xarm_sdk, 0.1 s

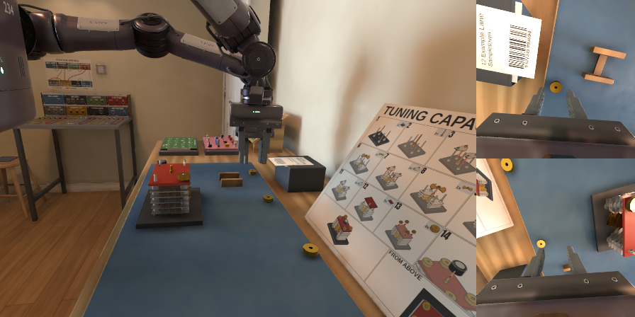R 583 -26 981, -1 0 -100, -96 28 1, 41. L 661 175 912, 0 -1 -100, -100 0 0, 40. Base. Camera 380 -562 1148, 29 91 -29, 96 -29 4
right.set_servo_cartesian([582.8, -26.4, 980.6, 179.7, -0.2, -106.2])
right.set_gripper_position(313)
left.set_servo_cartesian([661.0, 175.2, 911.6, -179.9, -0.4, -90.0])
left.set_gripper_position(308)
base.move(0.0, 0.0, 0.0)

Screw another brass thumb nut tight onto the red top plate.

right.set_servo_cartesian([605.6, -22.3, 973.9, 179.7, -0.2, -82.2])
left.set_servo_cartesian([660.9, 174.9, 911.3, -179.9, -0.4, -90.0])
base.move(0.1, -0.1, 0.0)
